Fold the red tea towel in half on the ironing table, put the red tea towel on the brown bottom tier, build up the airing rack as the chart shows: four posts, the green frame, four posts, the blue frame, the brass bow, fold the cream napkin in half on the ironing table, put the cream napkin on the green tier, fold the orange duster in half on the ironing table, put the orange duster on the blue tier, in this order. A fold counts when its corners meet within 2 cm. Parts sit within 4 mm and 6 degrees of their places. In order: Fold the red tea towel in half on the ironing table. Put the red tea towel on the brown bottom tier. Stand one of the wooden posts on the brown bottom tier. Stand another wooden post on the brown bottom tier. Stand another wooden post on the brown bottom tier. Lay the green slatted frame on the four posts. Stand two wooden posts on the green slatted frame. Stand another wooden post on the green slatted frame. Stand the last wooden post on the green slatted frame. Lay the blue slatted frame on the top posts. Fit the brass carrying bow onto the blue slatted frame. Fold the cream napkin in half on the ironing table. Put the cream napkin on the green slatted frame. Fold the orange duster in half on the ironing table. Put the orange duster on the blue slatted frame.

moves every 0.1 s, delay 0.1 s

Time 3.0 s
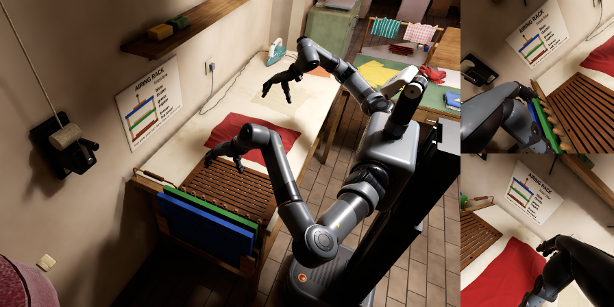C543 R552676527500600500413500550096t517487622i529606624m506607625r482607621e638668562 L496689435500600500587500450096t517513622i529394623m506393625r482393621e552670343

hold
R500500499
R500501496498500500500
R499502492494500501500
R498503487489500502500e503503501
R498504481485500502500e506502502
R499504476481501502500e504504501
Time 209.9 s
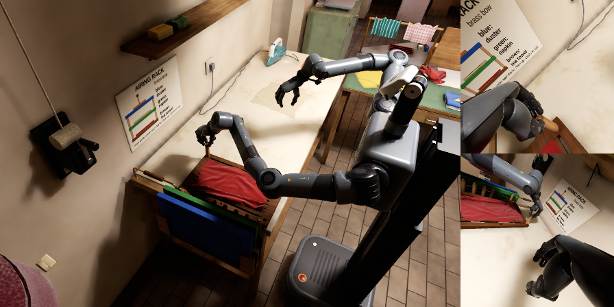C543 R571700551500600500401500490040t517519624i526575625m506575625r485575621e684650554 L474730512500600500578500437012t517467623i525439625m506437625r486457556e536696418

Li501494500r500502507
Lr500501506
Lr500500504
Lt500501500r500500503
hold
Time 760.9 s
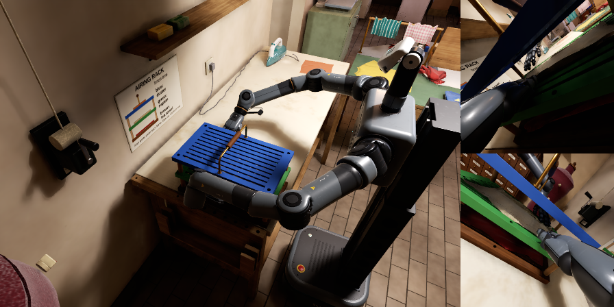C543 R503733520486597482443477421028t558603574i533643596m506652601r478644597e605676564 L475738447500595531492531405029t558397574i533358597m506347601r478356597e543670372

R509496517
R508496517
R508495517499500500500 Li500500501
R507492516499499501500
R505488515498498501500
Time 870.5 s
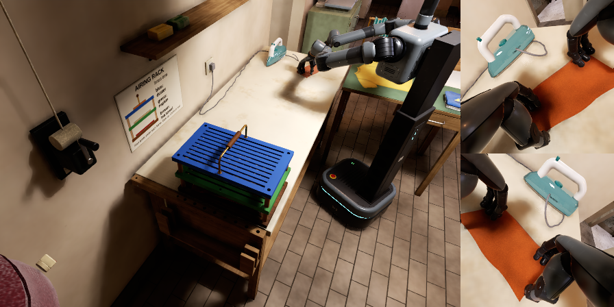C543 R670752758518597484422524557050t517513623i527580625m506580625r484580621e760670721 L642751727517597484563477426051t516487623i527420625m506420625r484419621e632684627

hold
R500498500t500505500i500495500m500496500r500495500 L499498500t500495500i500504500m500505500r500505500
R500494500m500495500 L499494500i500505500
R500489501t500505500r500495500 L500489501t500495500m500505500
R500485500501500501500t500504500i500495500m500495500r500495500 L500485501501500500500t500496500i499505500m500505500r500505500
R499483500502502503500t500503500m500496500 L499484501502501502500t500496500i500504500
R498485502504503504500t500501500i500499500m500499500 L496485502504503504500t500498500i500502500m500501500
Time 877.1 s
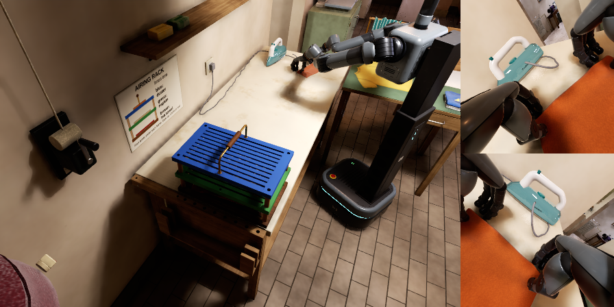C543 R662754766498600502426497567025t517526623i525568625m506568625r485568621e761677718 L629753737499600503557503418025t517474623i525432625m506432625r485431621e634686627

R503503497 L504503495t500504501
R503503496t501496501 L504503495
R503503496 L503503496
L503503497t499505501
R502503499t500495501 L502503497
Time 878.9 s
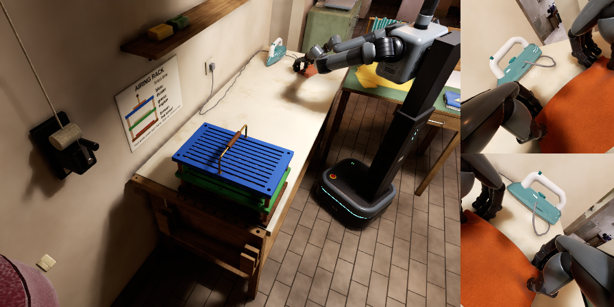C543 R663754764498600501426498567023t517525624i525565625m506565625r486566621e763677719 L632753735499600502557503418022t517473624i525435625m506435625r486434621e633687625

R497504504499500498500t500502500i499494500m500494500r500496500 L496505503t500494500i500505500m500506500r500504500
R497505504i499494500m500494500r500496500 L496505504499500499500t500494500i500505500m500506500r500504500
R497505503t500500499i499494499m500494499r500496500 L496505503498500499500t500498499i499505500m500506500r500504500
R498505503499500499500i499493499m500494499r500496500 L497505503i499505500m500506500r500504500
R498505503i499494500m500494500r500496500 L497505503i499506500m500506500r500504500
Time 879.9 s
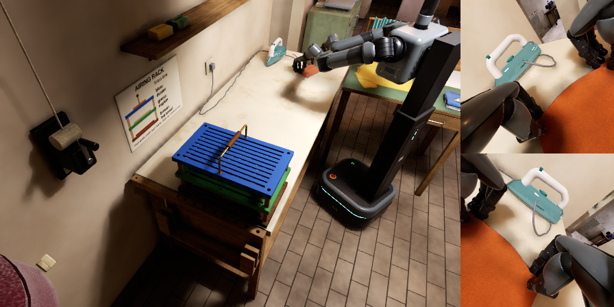C543 R662754766501600499425502567007t516525624i524548624m506549625r487553621e759676718 L630753737501600499557499418003t516471624i524451624m506452625r487446621e634686628

Rt503529489i499486493m500493496 Lt504469488i499514493m500508496
Ri499486493
R499505502t503526490m500493497 L498506501m500507497
hold
Rt504526489i499485492m500493497 L498505500i499516492
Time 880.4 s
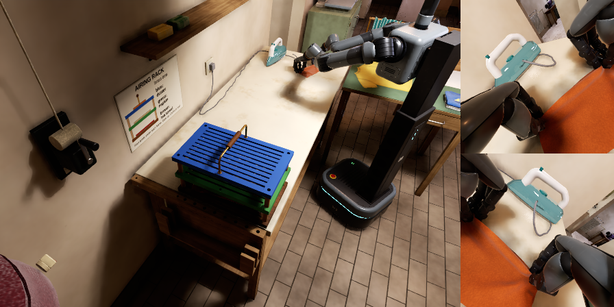C543 R662754765501600499425502567000t517533623i523547624m506547623r487548621e758676718 L630753737501600499557498418000t516465623i524453624m506453624r487452621e634686629

Rt504527490m500493497
Rt504527489
hold
Ri499484492m500493496
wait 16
R500501502 L498503501500499500500
R500497501500499500500 L498499501
R500492501 L499494500500499500500
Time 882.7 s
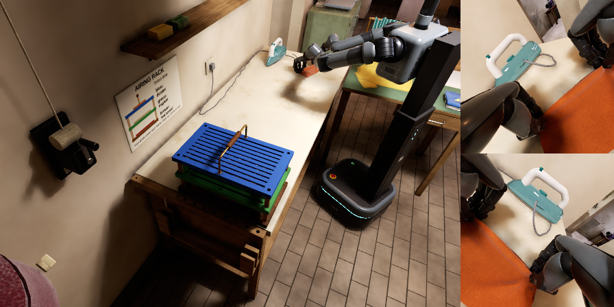C543 R662754766501600499425502566000t517535623i524548624m506546624r487548621e759676718 L630753737501600499558498419000t517465623i524452624m506453624r487453621e634686628

R501486499 L501489498
R502484497501499501500 L502485497501499501500t504472488
R503484497 L503484497
R504486497 L504485497
R503486496m500493496 L503486496500501500500
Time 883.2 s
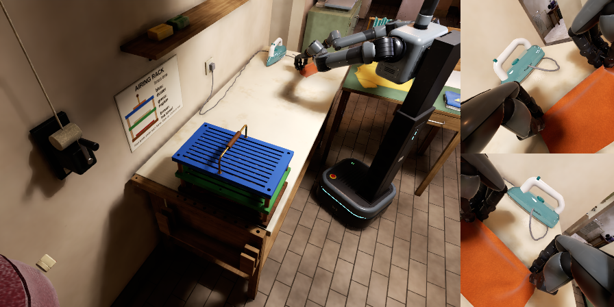C543 R663746765500600500424500565000t517535623i524548624m506546624r487548621e764673721 L631746735500600500559500419000t517465623i524452624m506453624r487453621e631684626

R504487495500501500500 L504487495
R504486494 L504487494
R505487493 L504486494
R504487493 L504487494500501500500
R503487493500501500500 L502488494e492492493
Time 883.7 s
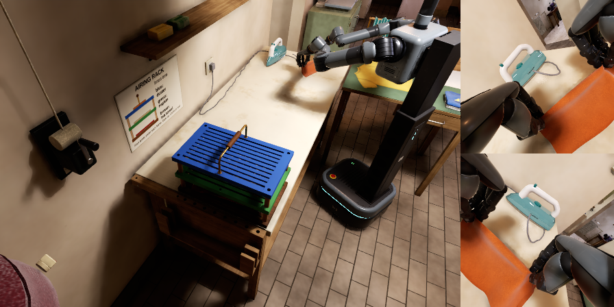C543 R665738761500600500425500566000t517535623i524548624m506546624r487548621e769670722 L633738732500600500558500418000t517465623i524452624m506453624r487453621e628682623

R503487493500502500500 L500488494500501500500e492492494
R502487492500502500500e504491503 L499487494500502500500
R501487492500502500500 L500487494500503500500
R501487491500502500500 L499487494500503500500
R501488490500502500500 L498488494500502500500
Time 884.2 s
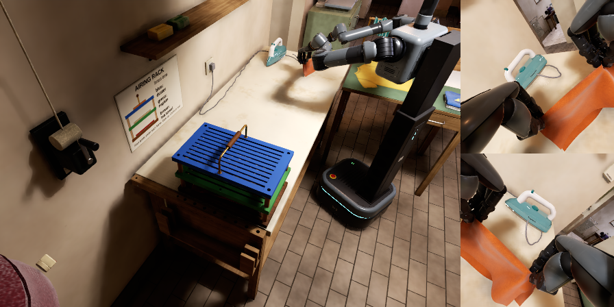C543 R666732757500600500427499569000t517535623i524548624m506546624r487548621e771666723 L633732729500600501555500416000t517465623i524452624m506453624r487453621e625679620

R500488491500503500500 L497488494500502500500
R500489490500503499500 L497488493500503500500
R499488490500503499500 L497488493500503500500
R499488490499503500500 L497489494499503500500
R499490491499503500500 L496490494499503499500
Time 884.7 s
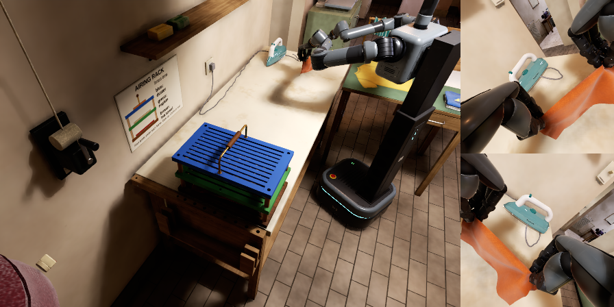C543 R666725752500600500431500573000t517535623i524548624m506546624r487548621e772664723 L631726726500600501551501414000t517464623i524452624m506453624r487453621e622676616

R499492492500502500500 L496491495500503500500
R499494494500501500500 L497494496500502500500
R500496495500501500500 L498496498
R500498498500501500500 L499497499
hold
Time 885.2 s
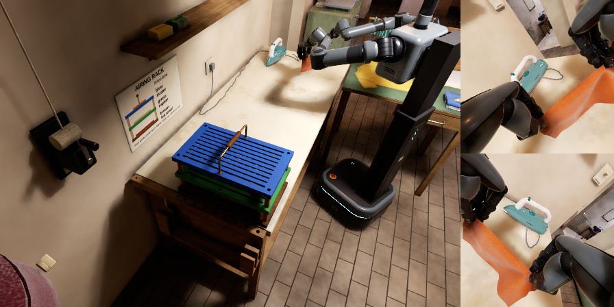C543 R665722748500600500433500575000t517535623i524548624m506546624r487548621e772663724 L630722724500600500548500412000t517464623i524452624m506453624r487453621e620674613

R500500500 L500500500
hold
hold
hold
hold
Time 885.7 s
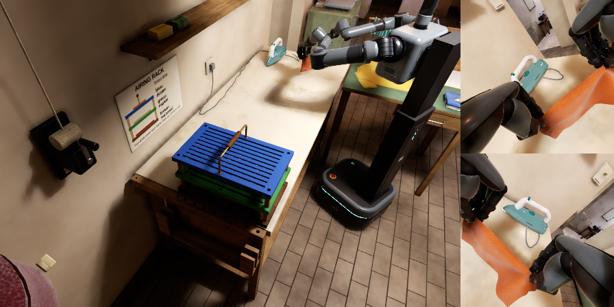C543 R665722748500600500434500575000t517535623i524548624m506546624r487548621e772663724 L630722724500600500548500412000t517464623i524452624m506453624r487453621e619674613

hold
hold
hold
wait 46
R502499497 L502499497
R505498494 L504498494
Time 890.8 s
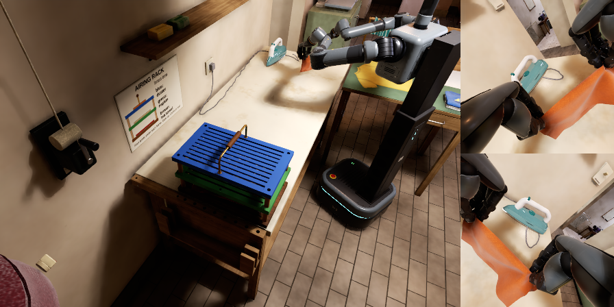C543 R665722748500600500434500575000t517535623i524548624m506546624r487548621e772663724 L630722724500600500548500412000t517464623i524452624m506453624r487453621e619674613

R507497491 L507497491
R508497489 L508497489
R508498488 L508498488500501500500
R509498488 L508498488
R509498488500500499500 L508498488
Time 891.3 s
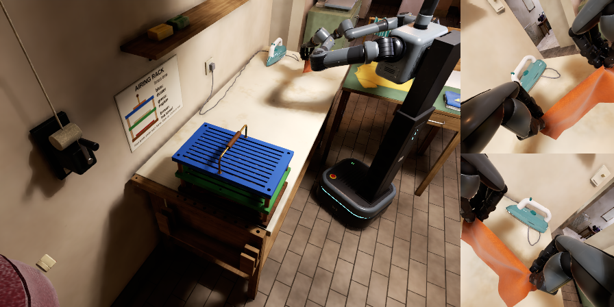C543 R670720742499600500434500575000t517535623i524548624m506546624r487548621e777663724 L634721718500600500547500412000t517464623i524452624m506453624r487453621e618674608

R508499488e507497500 L508499488
R509500489e508497500 L509500488
R509500489e507498500 L509500488
R508500488e507498500 L508500488
R508500488 L508500488
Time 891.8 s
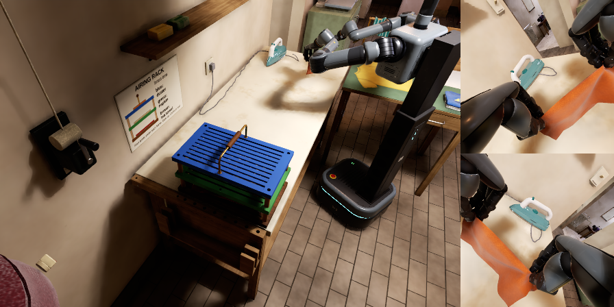C543 R674720736500600500434500575000t517535623i524548624m506546624r487548621e780662724 L638720712500600501547500412000t517464623i524452624m506453624r487453621e617675604

R509500488 L509500488e497496492
R509500488 L509500488e498497493
R509501488 L509501488
R509502488 L508502488
R508504489 L508504489
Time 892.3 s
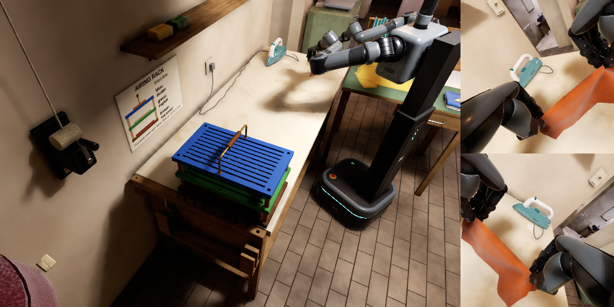C543 R679721729500600500434500575000t517535623i524548624m506546624r487548621e785662723 L643721704500600500547500412000t517464623i524452624m506453624r487453621e616675599

R507506491 L507506490
R505509493499500499500 L505509493499500499500
R502512497 L502512497498500499500
R498512503498500499500 L498512503498500499500
R495511507498500498500 L495511507498500499500
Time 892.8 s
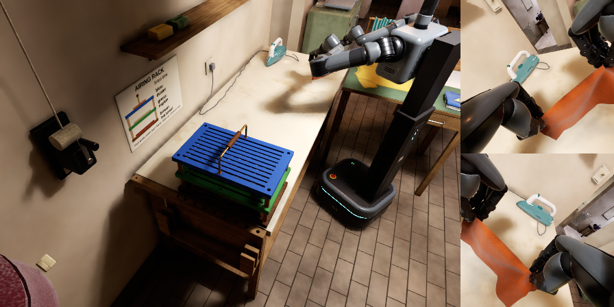C543 R681726726501600498434502575000t517535623i524548624m506546624r487548621e786665722 L645726702501600498547498412000t517464623i524452624m506453624r487453621e617677598

R494509509498500498500 L493509509498500499500
R493509509498500499500 L493509509498500498500
R493508510498500499500 L493509509498500498500
R494509510498500499500 L493509509498500498500
R493508510498500499500 L493508510498500499500
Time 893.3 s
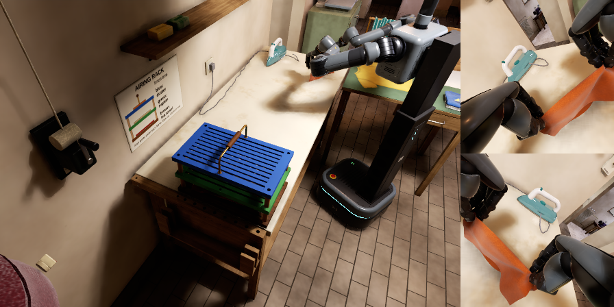C543 R677731731504600494434507575000t517535623i524548624m506546624r487548621e782667722 L641731707505600494547493412000t517464623i524452624m506453624r487453621e618678602

R493508510498500498500 L493508510498500499500
R493508510498500498500 L493508510498500498500
R493509510498500498500 L493508509498500498500
R493509509498500499500 L493508509498500499500
R493508509498500499500 L493508510498500499500e502498511
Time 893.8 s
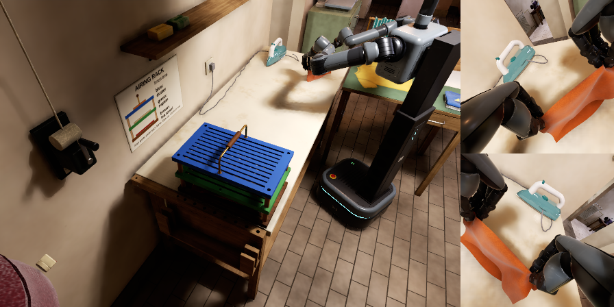C543 R673736737508599490434513574000t517535623i524548624m506546624r487548621e776668722 L638736712507599489547487413000t517464623i524452624m506453624r487453621e620679608

R494508510498501498500e489500500 L493508510498500498500
R493508510498500498500e488499500 L493508510498500498500
R493509510497500499500e489502499 L493509509498500498500
R493509510497500499500e489502499 L493509509498500499500
R493508510498500498500 L493508509498500499500
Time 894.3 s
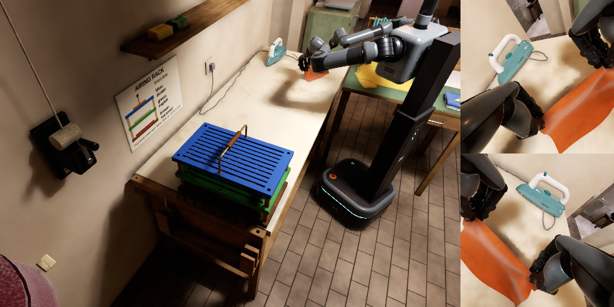C543 R670740742510598485435518574000t517535623i524548624m506546624r487548621e771669722 L635740717511598485546482413000t517464623i524452624m506453624r487453621e621679613

R493507510498500498500 L492507510498500498500
R493508510498500498500 L492508510498500498500
R493508509498500499500 L493508510498500498500
R493508510498500499500 L493508510497500499500
R493507510498500498500 L493507510497500499500
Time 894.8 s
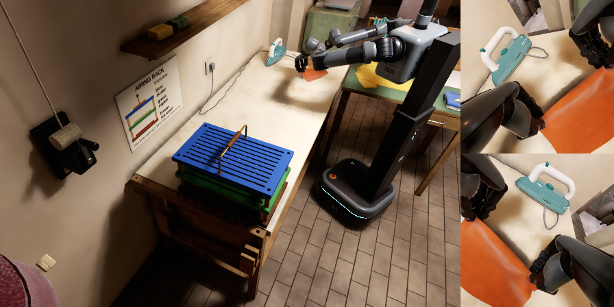C543 R666745747514597480435524573000t517535623i524548624m506546624r487548621e763670721 L631745722514597481545476414000t517464623i524452624m506453624r487453621e625679620

R493507510497500498500 L493508510497500498500
R492507510497500498500 L492507510498500498500
R492507511498500498500 L492506510498500498500
R492507511498500498500 L492506510498500498500
R493506510 L493505510498500499500
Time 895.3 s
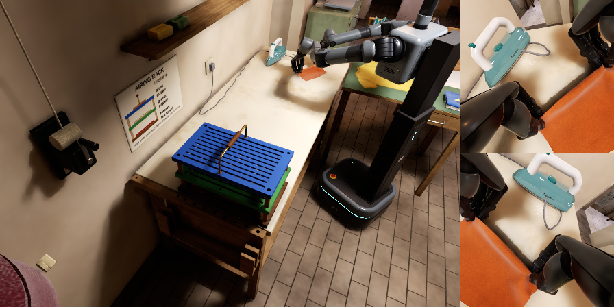C543 R662749753518595475437530571000t517535623i524548624m506546624r487548621e754672719 L627749728518595475544470416000t517464623i524452624m506453625r487453621e630679628

R494504508499500499500 L494504509
R496502506 L496502507
R498501504 L497501504500500500500
R499501502
hold
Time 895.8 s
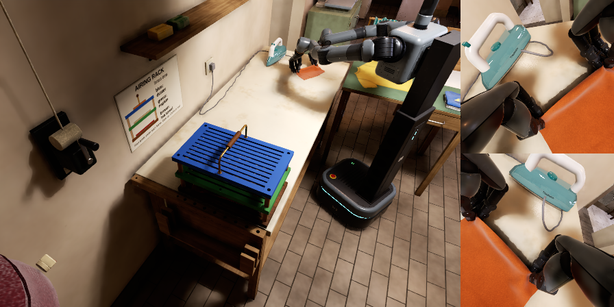C543 R660751756519595474437532570000t517535623i524548624m506546624r487548621e746673715 L624751732519595473544468416000t517464623i524452624m506453625r487453621e636678635

L500500500
hold
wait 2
R502495498501501501500 L502496497501499501500
R504490495503501502500 L504491494503499502500
R506485492504500503500 L506486491504500503500
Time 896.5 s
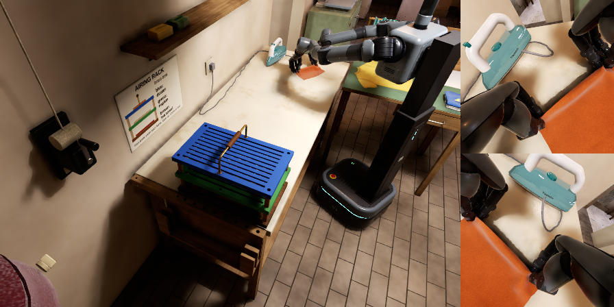C543 R660749756518595475437531572000t517535623i524548624m506546624r487548621e749672717 L625750731518595475545470416000t517464623i524452624m506453625r487453621e633679632

R508483489505500504500e525491511 L507482490505500503500e482496479
R508481489505500504500 L508481489505500503500
R508481489504500504500 L508482488504500503500
R508482489504500503500 L508482489504500503500
R508482490504500503500 L508482490504500503500
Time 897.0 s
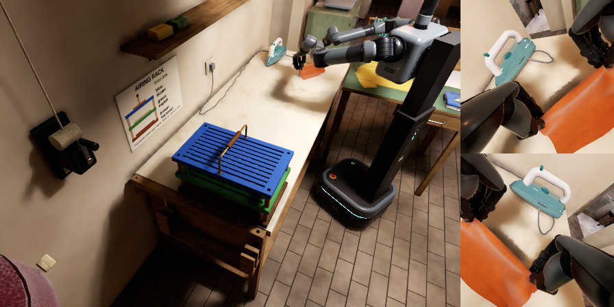C543 R664740751511598484435519574000t517535623i524548624m506546624r487548621e763668722 L628740726511598484547480414000t517464623i524452624m506453625r487453621e624677621

R508482490504500503500 L508482489504500503500
R508482489504500503500 L507482489504500503500
R507482490504500503500 L507482490504500503500
R506481491504500502500 L507481492504500503500
R505480492503500502500 L505480493503500502500
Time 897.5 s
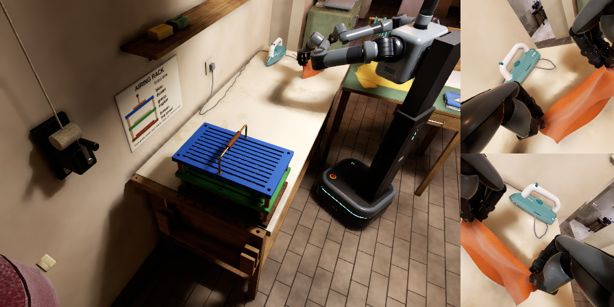C543 R668730745505600492435509575000t517535623i524548624m506546624r487548621e772665723 L632730720505600493548491413000t517464623i524452624m506453625r487453621e620676613

R504479494502499502500e509488503 L504480494502500501500e494491492
R504479495502500501500 L504479495502500501500
R504479495502500501500 L503479495502500502500
R503479496502500501500 L503478496
R503478496502500501500 L503478497502500501500
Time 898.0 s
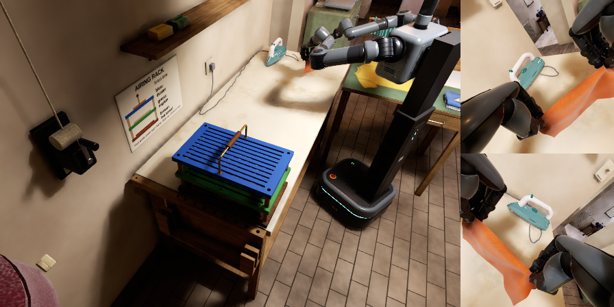C543 R670718742502600497434503575000t517535623i524548624m506546624r487548621e776660724 L634719717502600497548497412000t517464623i524452624m506453625r487453621e617671609

R502478497502500501500 L503478497502501501500
R502479498501500501500 L502479497501500501500
R502479498 L501478498501500501500
R501478498 L501478498
R501478499 L501478499e497487501
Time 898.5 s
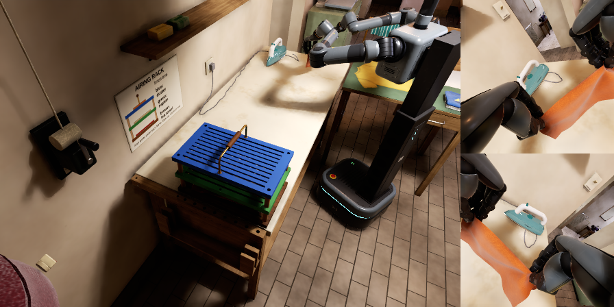C543 R671708741500600500434500575000t517535623i524548624m506546624r487548621e778656725 L635708716500600500548500412000t517464623i524452624m506453625r487453621e616668608

R501478499 L501478499
R501478499e500486501 L500478499
R501478499 L501478499
R500478499 L501477499
R500478499 L500478499
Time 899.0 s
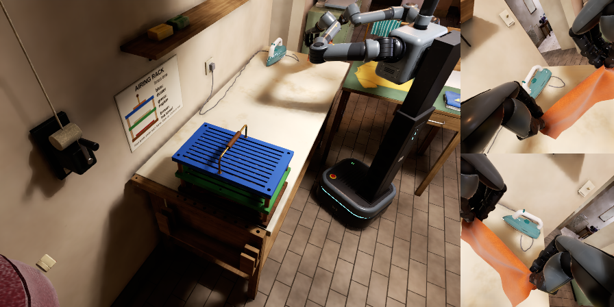C543 R671694740500600500434500575000t517535623i524548624m506546624r487548621e779649725 L636694715500600500548500412000t517464623i524452624m506453625r487453621e615662609

R501480500 L500481500
R501483500 L500483500
R500487500 L500487500
R500491500 L500491500
L500496500
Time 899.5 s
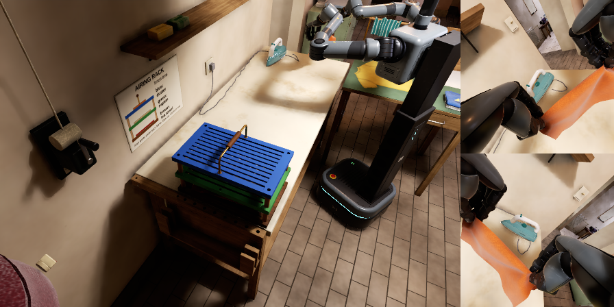C543 R671686740500600500434500576000t517535623i524548624m506546624r487548621e779646725 L636686715500600500548500412000t517464623i524452624m506453625r487453621e615659610

hold
hold
hold
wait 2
R500497499e501495500 L500497499e500494499
R500491500e501490500 L500491499e500489499
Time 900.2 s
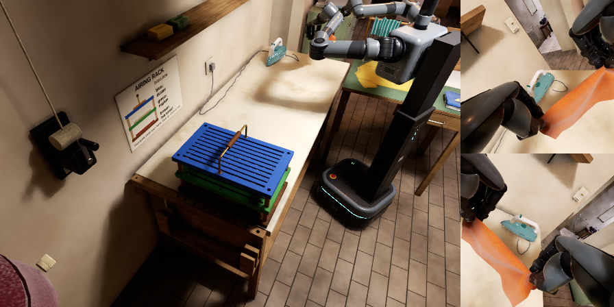C543 R671685740500600500434501576000t517535623i524548624m506546624r487548621e779645725 L636685715500600500548500412000t517464623i524452624m506453625r487453621e615658610

R500485500e501484500 L500485499e500484500
R500480499e501480500 L501480500e500480501
R500474500e501478500 L500474500e500477501
R501473500e501478500 L500473500e500477501
R500476500e501479500 L500476500e500478501
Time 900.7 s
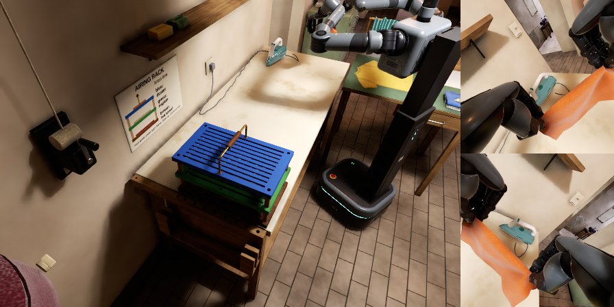C543 R671674740500600500434500575000t517535623i524548624m506546624r487548621e779636725 L636674715500600500548500412000t517464623i524452624m506453625r487453621e614649610

R500481500e500481500 L500481500e500481500
R500482500e501481500 L500482499e500482500
R500483500e501483500 L500483500e500483500
R500484500e501484500 L500484500e500484500
R500484500e501484500 L501484500e500484500
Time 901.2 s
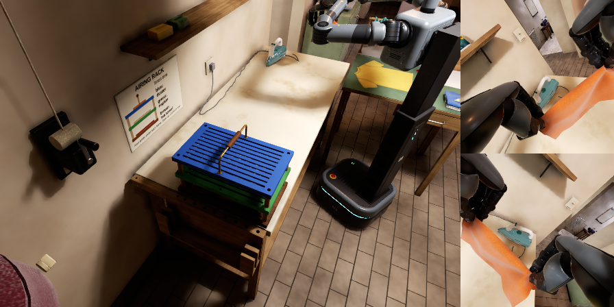C543 R671662740500600500434501575000t517535623i524548624m506546624r487548621e779624725 L636662715500600500548500412000t517464623i524452624m506453625r487453621e614637610

R500485500e501485500 L500485500e500484499
R500483500e501483500 L500483499e500482499
R500481499e501481500 L500481499e500481500
R501481499e501482500 L500482500e500482500
R501482500e501483500 L500482500e501482500
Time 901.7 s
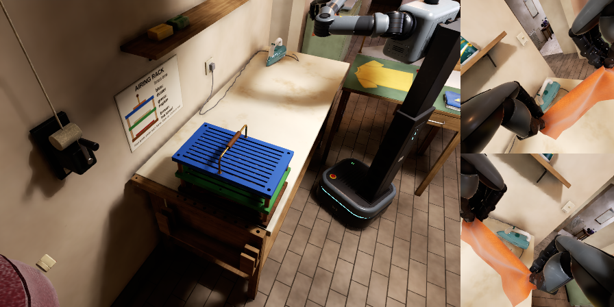C543 R671654740500600500434501576000t517535623i524548624m506546624r487548621e778616725 L636654715500600500548500412000t517464623i524452624m506453625r487453621e614629610

R500483500e501481500 L501483500e500481499
R500487500e501482500 L500486500e500483499
R500493500 L500493500e500491499
L500498500
hold
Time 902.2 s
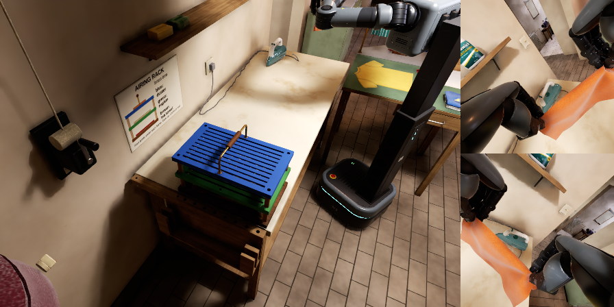C543 R671647740500600500434501576000t517535623i524548624m506546624r487548621e779607725 L636647715500600500548500412000t517464623i524452624m506453625r487453621e614620610

hold
hold
hold
hold
hold
hold
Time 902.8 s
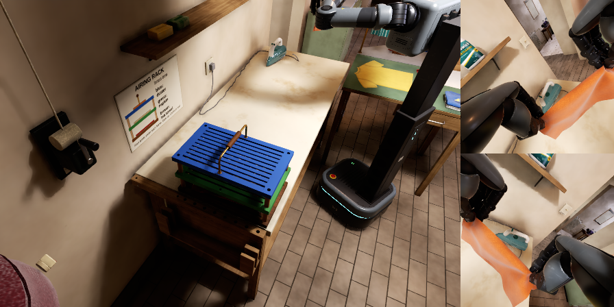C543 R671647740500600500434501576000t517535623i524548624m506546624r487548621e779607725 L636647715500600500548500412000t517464623i524452624m506453625r487453621e614620610

hold
hold
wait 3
B500500495
B500500487
B500500476
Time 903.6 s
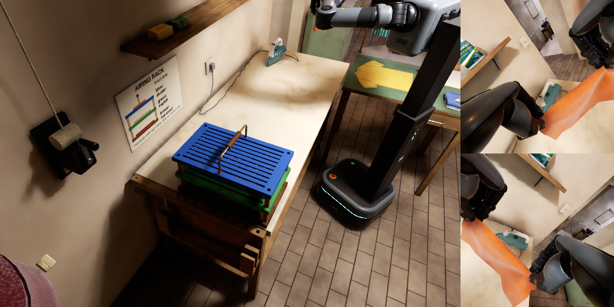C543 R672647740500600500435501576000t517535623i524548624m506546624r487548621e780607724 L636647716500600500547500412000t517464623i524452624m506453625r487453621e615620612

R502500501 B500500467
B500500459
R503499501 L503499501 B500500452
B500500446
R501500500 L501500500 B500500440
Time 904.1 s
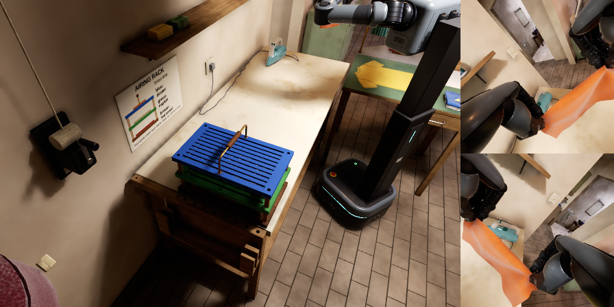C543 R693647749500600500447501585000t517535623i524548624m506546624r487548621e800607716 L655647730500600500534500406000t517464623i524452624m506453625r487453621e618620633

R501500500 B500500434
B500500428
L501499500 B500500424
L502499500 B500500422
B500500420
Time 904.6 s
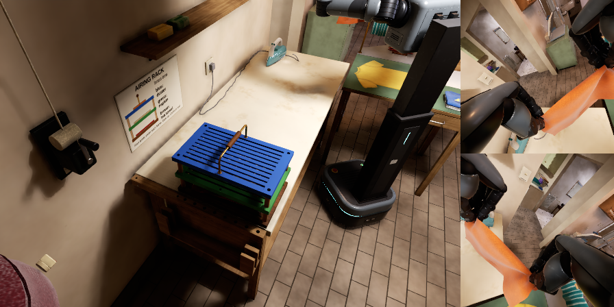C543 R729647757500600499468501595000t517535623i524548624m506546624r487548621e823607701 L687647747500600500511500401000t516464623i524452624m506453625r487453621e627620658

B500500418
B500500418
R500499498501500500500 B500500419
B500500422
B500500425
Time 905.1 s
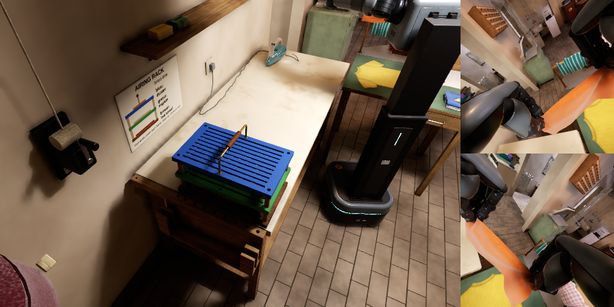C543 R777647753500600500498500600000t516535623i524548624m506546624r487548621e849607672 L734647757500600500480500402000t516464623i524452624m506453625r487453621e649620690

R500500500 B500500429
B500500434
B500500439
L498500500 B500500446
B500500453
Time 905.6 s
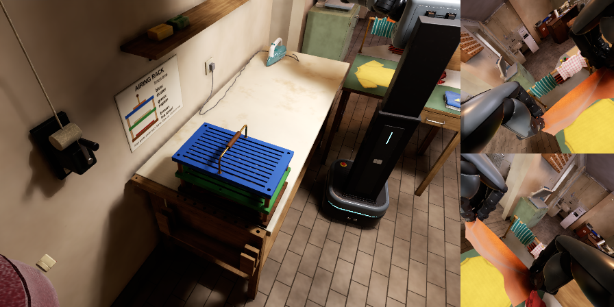C543 R815647738500600500525500597000t516535623i524548624m506546624r487548621e863608641 L775647753500600500455500411000t516464623i524452624m506453625r487453621e676620711

R498499500 B500500462
B500500470
B500500478
L498499501 B500500487
R498500501 L497499501
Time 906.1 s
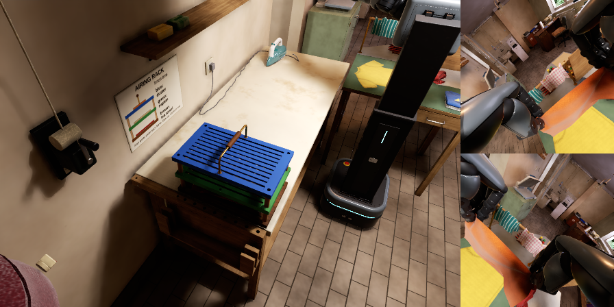C543 R833647727500600500538500593000t516535622i524548624m506546624r487548621e867608624 L795647747500600500443500418000t516464623i524452624m506453625r487453621e691620719

B497500500
B492500501
B487500500
B482500500
B477500500
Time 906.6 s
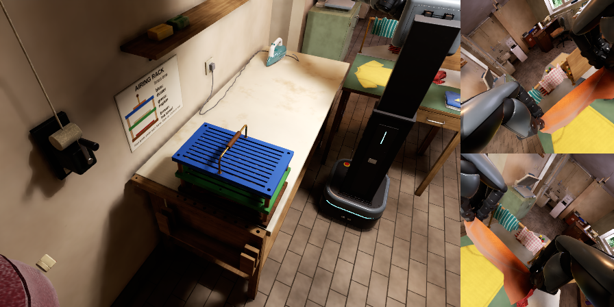C543 R831647723500600500539500592000t516535622i524548624m506546624r487548621e865608618 L794647744500600500442500418000t516464623i524452624m506453625r487453621e689620715

L499499497 B473500500
B468500500
B463500500
B459500500
B455500500
